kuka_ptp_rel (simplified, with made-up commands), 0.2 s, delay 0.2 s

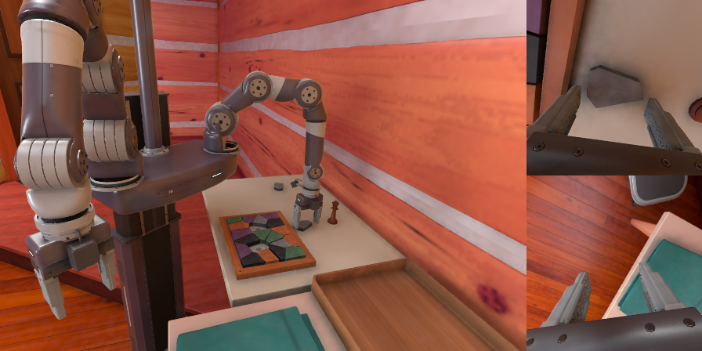R joints 38 11 23 116 0 30 -37, 308 -382 251, -1 0 -100, 1 100 0, 65. L joints 38 46 36 94 1 5 -67, 321 394 30, 0 0 -100, 47 88 0, 85. Torso joints 887. Base. Camera 731 -504 614, -53 76 -38, 80 59 5

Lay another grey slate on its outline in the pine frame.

; hold
